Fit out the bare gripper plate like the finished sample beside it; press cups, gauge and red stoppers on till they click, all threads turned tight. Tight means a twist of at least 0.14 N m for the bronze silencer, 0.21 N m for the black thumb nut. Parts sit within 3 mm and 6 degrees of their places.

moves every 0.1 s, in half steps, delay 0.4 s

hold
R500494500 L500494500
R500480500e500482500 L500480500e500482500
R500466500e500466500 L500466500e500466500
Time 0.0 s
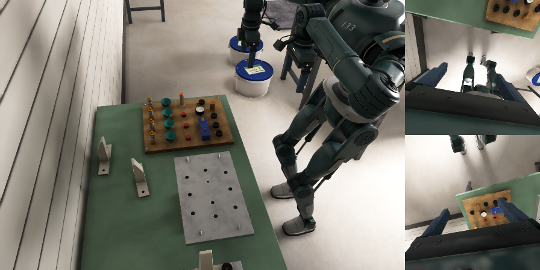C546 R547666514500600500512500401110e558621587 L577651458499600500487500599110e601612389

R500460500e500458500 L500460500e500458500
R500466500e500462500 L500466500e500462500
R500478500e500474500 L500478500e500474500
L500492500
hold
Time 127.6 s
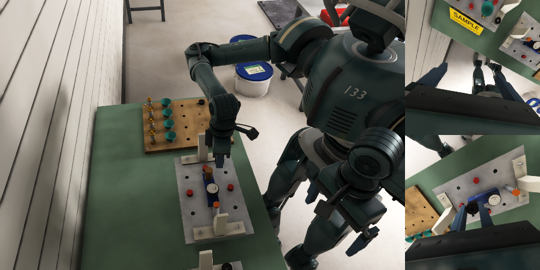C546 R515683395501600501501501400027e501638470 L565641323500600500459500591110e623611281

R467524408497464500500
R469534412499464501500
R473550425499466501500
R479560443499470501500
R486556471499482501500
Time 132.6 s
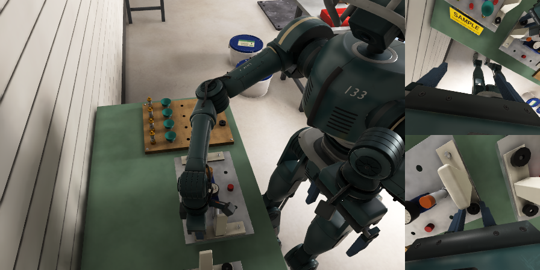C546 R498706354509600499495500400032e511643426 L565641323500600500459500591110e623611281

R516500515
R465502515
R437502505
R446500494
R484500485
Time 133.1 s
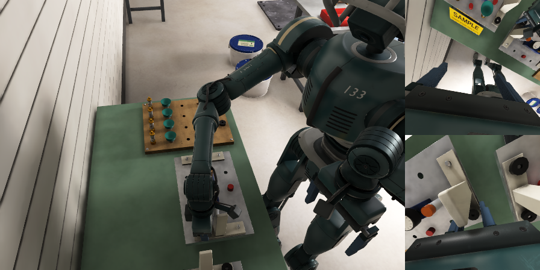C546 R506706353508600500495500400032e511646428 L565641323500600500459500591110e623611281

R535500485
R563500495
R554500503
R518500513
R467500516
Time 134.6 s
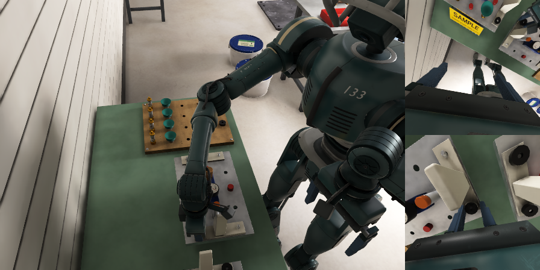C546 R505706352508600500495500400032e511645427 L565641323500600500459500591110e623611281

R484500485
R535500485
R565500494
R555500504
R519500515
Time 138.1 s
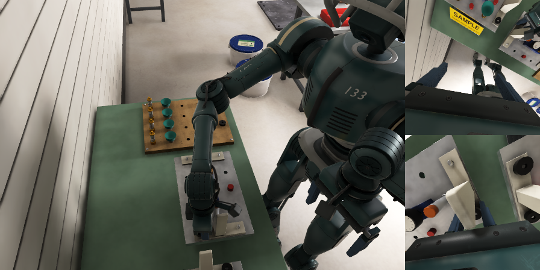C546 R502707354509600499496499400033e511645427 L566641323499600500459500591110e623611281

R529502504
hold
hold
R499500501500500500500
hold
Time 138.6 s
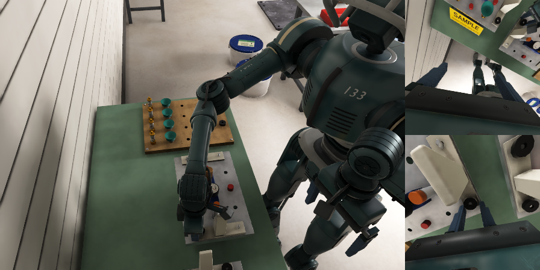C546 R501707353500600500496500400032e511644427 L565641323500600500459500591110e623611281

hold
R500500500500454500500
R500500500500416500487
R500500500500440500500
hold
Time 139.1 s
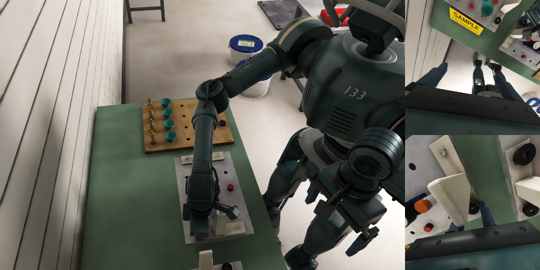C546 R502707353500600500495500400032e511644427 L565641323500600500459500591110e623611281

hold
R500498500500506500500
R500498500500536500500e504512501
R500498500500568500500
R500498500500584500500
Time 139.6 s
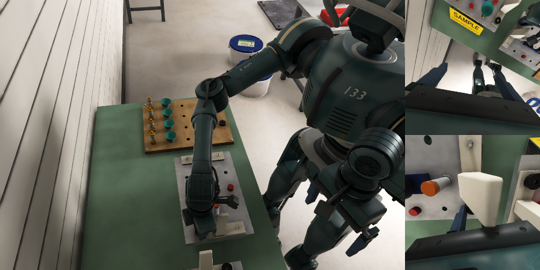C546 R502707353500600500535500406027e510643427 L565641323500600500459500591110e623611281

R500500500500580500500
R500500500500550500500
hold
hold
hold
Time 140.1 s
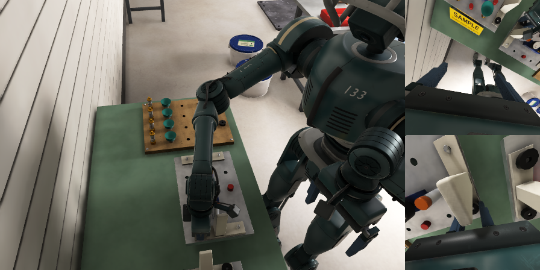C546 R502707353500600500487500401029e511645427 L565641323500600500459500591110e623611281

R500500500499540499500
R500500500499572499500
R500500500500552500500
R500500500500520500490
hold
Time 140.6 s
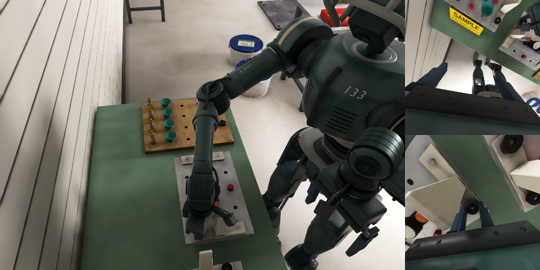C546 R502707353500600500469500405028e511646427 L565641323500600500459500591110e623611281

hold
hold
hold
R500500500500502500512
hold
hold
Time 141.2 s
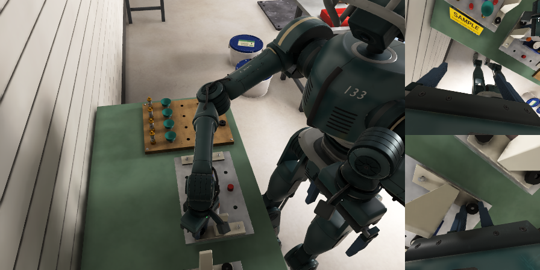C546 R502707353500600500442500419027e512646427 L565641323500600500459500591110e623611281

hold
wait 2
R500474500
R500446503
R505426518500496500500
R512422540500490500500
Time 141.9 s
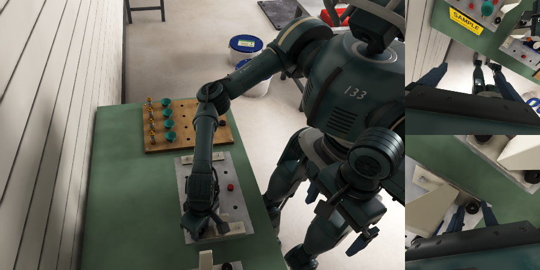C546 R502707353500600500441500419039e512646427 L565641323500600500459500591110e623611281

R518440567500488500500
R522462587500488500500
R525482595503486500500
R526494599503486500500
R528502601501486499500e491514591
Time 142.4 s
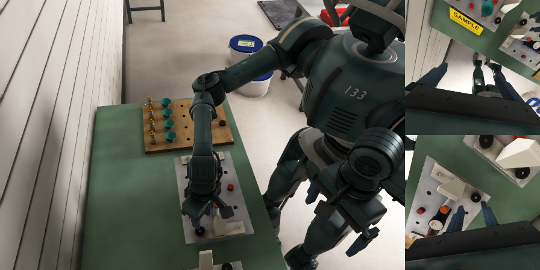C546 R504691359500600499445499416039e505640437 L565641323500600500459500591110e623611281

R529504602501486499500
R527506602501486499500
R525508601501486499500
R521510602501486499500
R517512601501486499500
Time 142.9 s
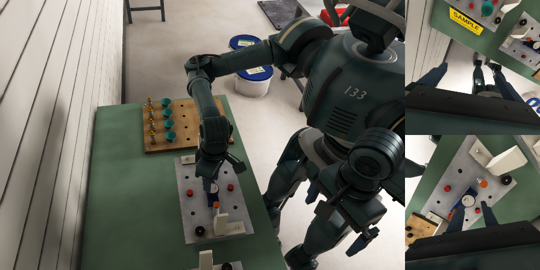C546 R510687383499600499455499411039e501641457 L565641323500600500459500591110e623611281

R515516603501486499500
R514520601501488499500
R511522601503488500500
R505524599503486500500
R502526599501486499500
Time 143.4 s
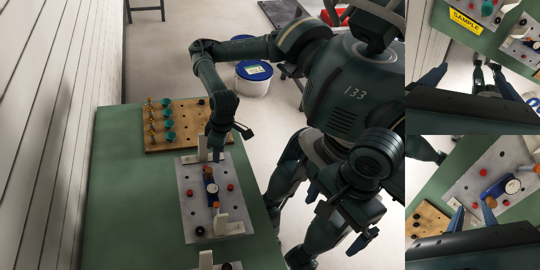C546 R517689414499600499469499405039e507640491 L565641323500600500459500591110e623611281

R501528598501486499500
R498530598500486500500
R498532598500486500500
R497532596500488500500
R495534595500488500500
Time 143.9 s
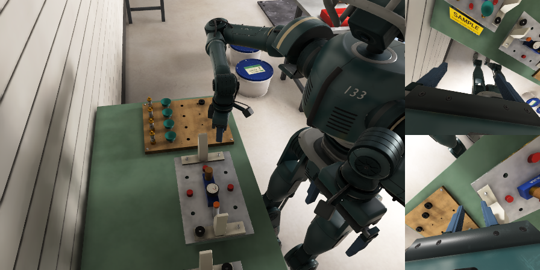C546 R519695439500600500480500402039e520636514 L565641323500600500459500591110e623611281

R495542592500486500500
R496548585501486501500
R496558567501488501500
R498562547501490499500
R500552524
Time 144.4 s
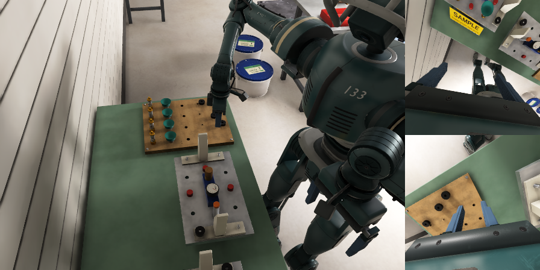C546 R519704466500600500493500400039e542622532 L565641323500600500459500591110e623611281

R500540506500498500500
R501520499
hold
R500500500
hold
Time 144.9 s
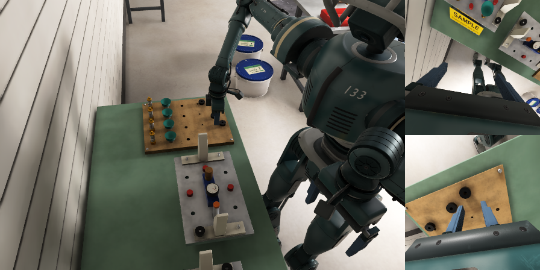C546 R518720482500600500503500400039e546619534 L565641323500600500459500591110e623611281

hold
hold
R512484505500498500500
R526470510500496500500
R532480513500496500500
R529502513500496500500
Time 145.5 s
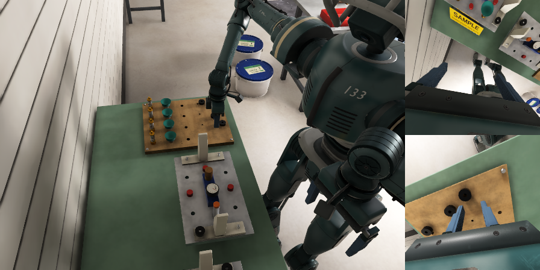C546 R518722482500600500503500400039e546620534 L565641323500600500459500591110e623611281

R518518510
R504526504
R500518500
hold
hold
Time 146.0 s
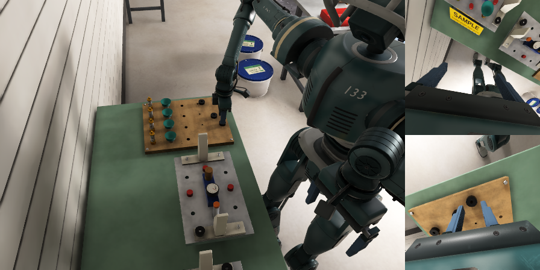C546 R525719485500600500507500400039e550615535 L565641323500600500459500591110e623611281

hold
hold
R501514499499498501500
R501526499
R500520500
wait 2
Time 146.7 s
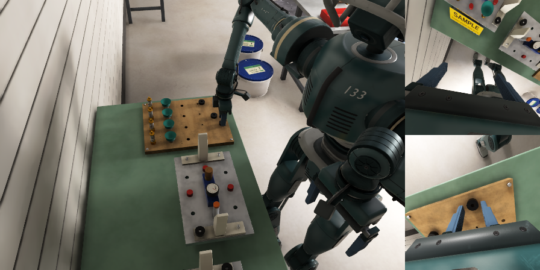C546 R525722485500600500507500400039e549616535 L565641323500600500459500591110e623611281

R500500500500500500481
hold
hold
hold
hold
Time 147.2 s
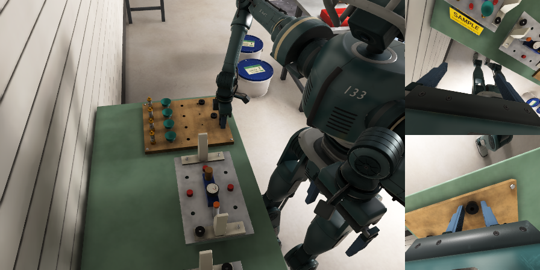C546 R525726485499600500507500400039e547618534 L565641323500600500459500591110e623611281

hold
R488478492500496500490
R471458482500490500500
R453450468501482499500
R436448458500474500500
R425448451500468500500
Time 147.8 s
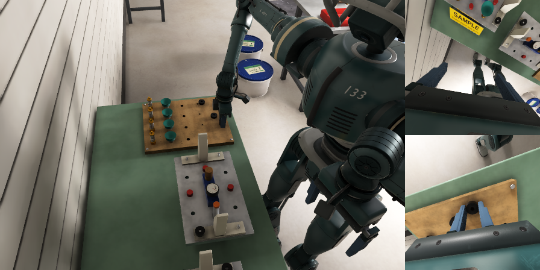C546 R525725485499600500508500400027e547618534 L565641323500600500459500591110e623611281

R424450447500468500500
R426452442500468500500
R432454436501468501500
R442458427501468501500e437532457
R453466417500468500500e434526448
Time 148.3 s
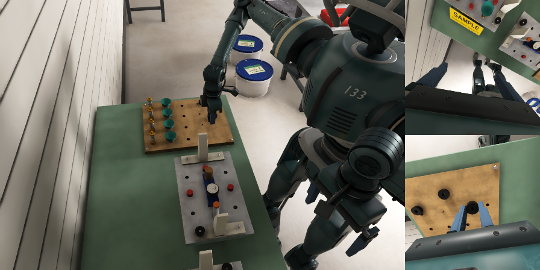C546 R509711475500600500530500405027e541623532 L565641323500600500459500591110e623611281

R465474407500468500500
R481482399500468500500
R490486397499468501500
R499492400499470501500
R502498402500470500500
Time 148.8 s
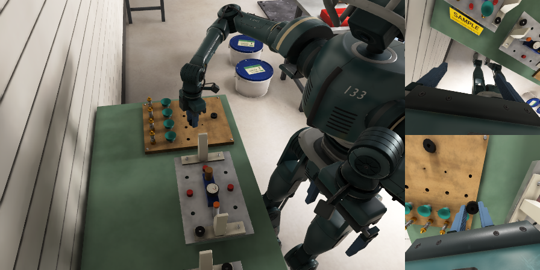C546 R493700457500600500555500417027e527630522 L565641323499600500459500591110e623611281

R503506416500474500500
R501520445500484500500
R500528476499494501500
R500520494
hold
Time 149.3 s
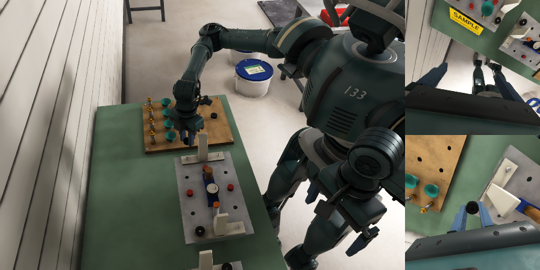C546 R490697429500600500577500437027e511638501 L565641323500600500459500591110e623611281

hold
hold
hold
hold
hold
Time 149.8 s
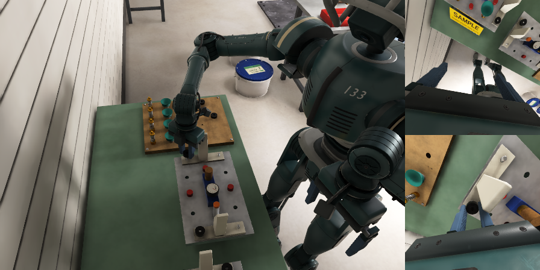C546 R490702421500600499582500443027e508641494 L565641323500600500459500591110e623611281

R500504500
R499508499501498499500
R499512499
R499514499
R500516500
R500514500
R500510500
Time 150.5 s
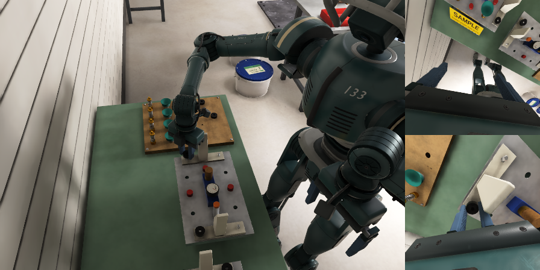C546 R490704421501600500582499443027e508642493 L565641323500600500459500591110e623611281

hold
hold
R499504499500538500500
R499504499500574500500
R499504499500586500500
R499504499500582500510
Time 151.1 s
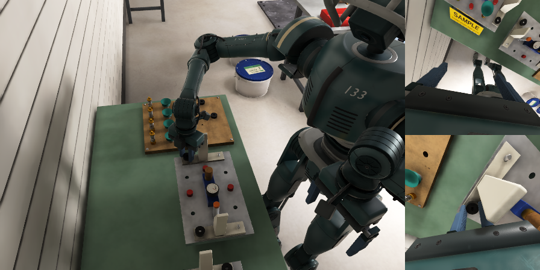C546 R490706421501600500583500444027e508643493 L565641323499600500459500591110e623611281

R499504499500552500505
R500504500
hold
R504498501500500500500
R520496502502500491500
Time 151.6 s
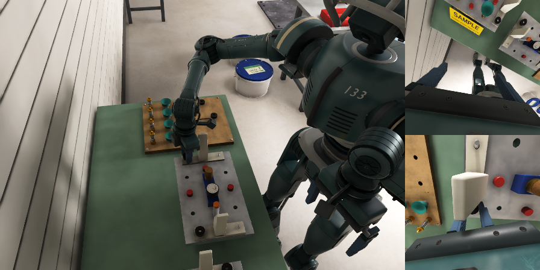C546 R490706421500600500537500407031e509645493 L565641323500600500459500591110e623611281

R533494503505500483500
R522496512
R499498516501500496500
R462500503
R438500482
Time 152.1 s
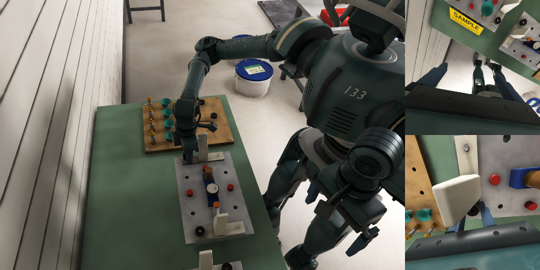C546 R493706422505600502530500405032e509645493 L565641323500600500459500591110e623611281

R451500477
R490500481
R538500497
R563500517
R549500523
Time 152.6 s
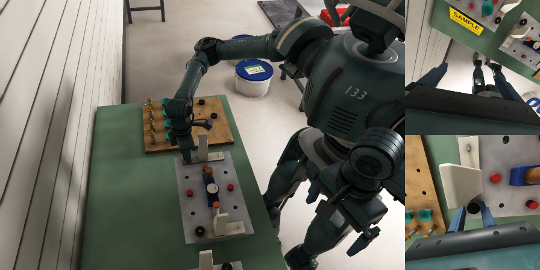C546 R487706421509600503530500405032e507645489 L565641323500600500459500591110e623611281

R512500519
R465502500
R438502482
R452500478
R490500481
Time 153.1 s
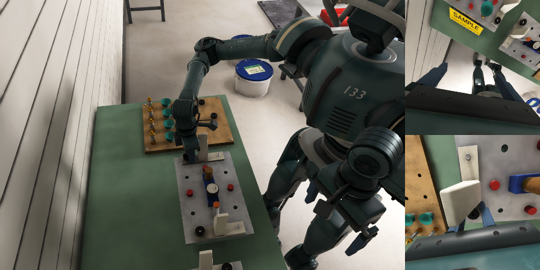C546 R495706423508600503530500405032e509645494 L565641323499600500459500591110e623611281

R538500497
R563500517
R551500521
R511500518
R463500502
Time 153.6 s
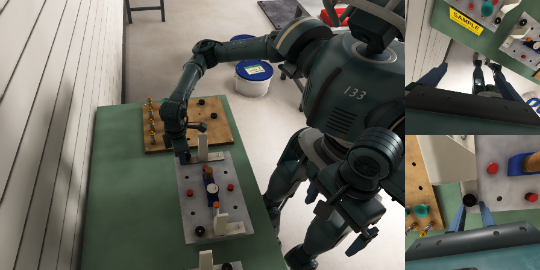C546 R487706419508600503530500405033e507645489 L565641323500600500459500591110e623611281

R437502483
R452500478
R492500482
R538500497
R562500518
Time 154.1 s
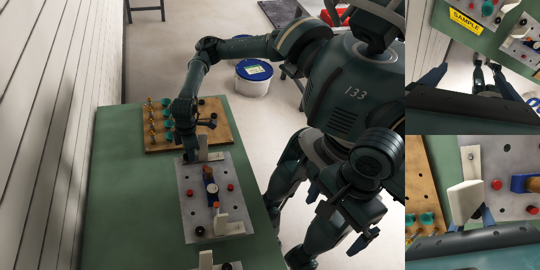C546 R490706422509600502530500405033e508645490 L565641323499600500459500591110e623611281

R551500521
R511500518
R463500502
R437502483
R453500477
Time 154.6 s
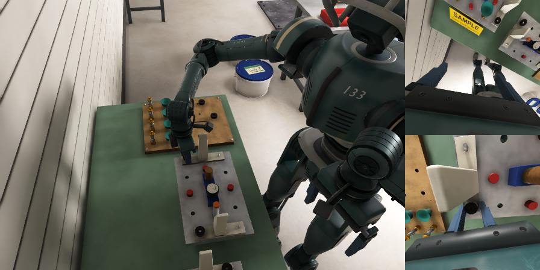C546 R494706422508600503530500405032e509645493 L565641323500600500459500591110e623611281

R493500481
R538500497e502496510
R563500517
R548500522
R512500519
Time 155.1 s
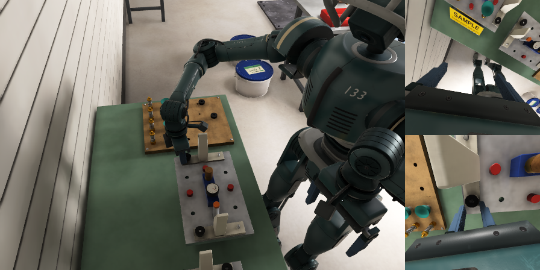C546 R486706420509600503530500405032e507646488 L565641323500600500459500591110e623611281

R463500502
R437502483
R452502478
R493500481
R538500497
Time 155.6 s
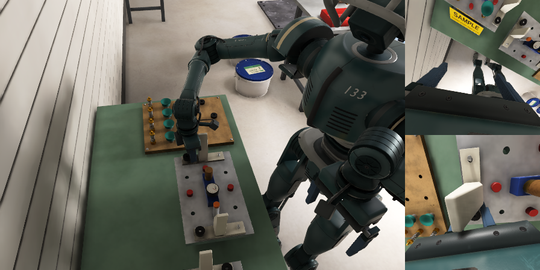C546 R494706423509600503530500405033e509644493 L565641323499600500459500591110e623611281

R563500517
R549500523
R511500518
R463500502
R437502483
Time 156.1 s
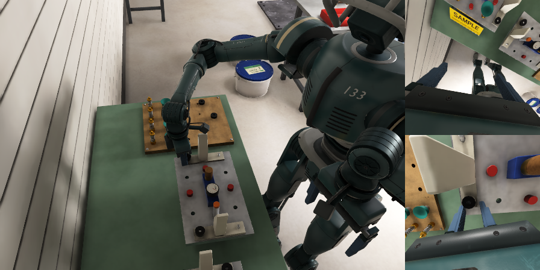C546 R491706421508600503530501405033e508645491 L565641323500600500459500591110e623611281

R452500478
R490500481
R538500497
R563500517
R551500521
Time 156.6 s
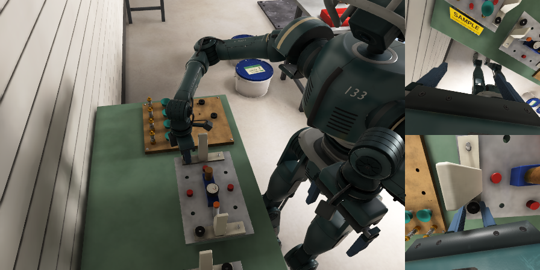C546 R487707421509600503530500405032e507645489 L565641323499600500459500591110e623611281

R511500518
R463502502
R438502485
R455500478
R490500481
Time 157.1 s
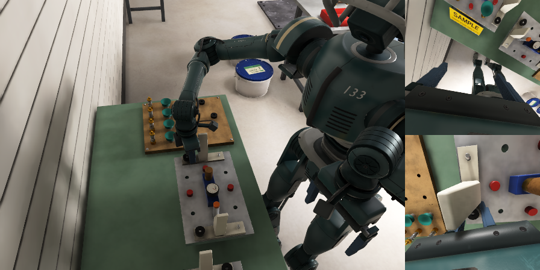C546 R495706423508600503530500405032e509645494 L565641323499600500459500591110e623611281

R537500495
R563500517
R551500521
R511500518
R463500502
